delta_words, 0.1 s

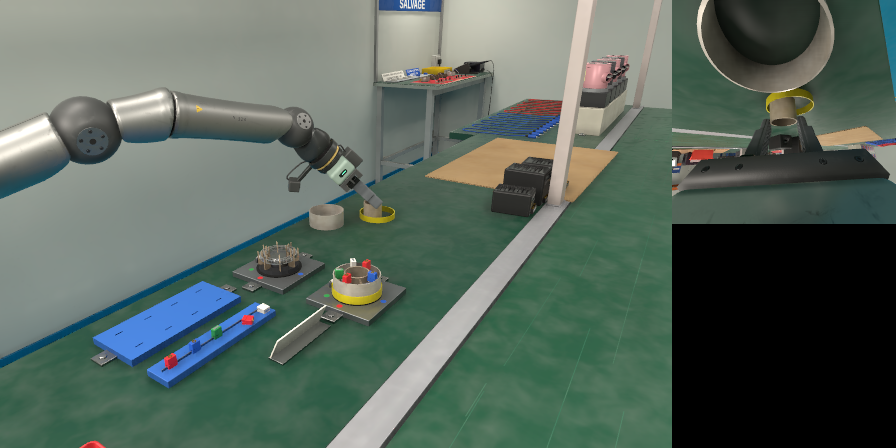R 71 339 983, 69 71 16, -23 0 97, 37. Base. Camera 386, -1 37 93, 100 1 0

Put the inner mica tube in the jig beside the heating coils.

R right 1 up 9 close 2 B500500500
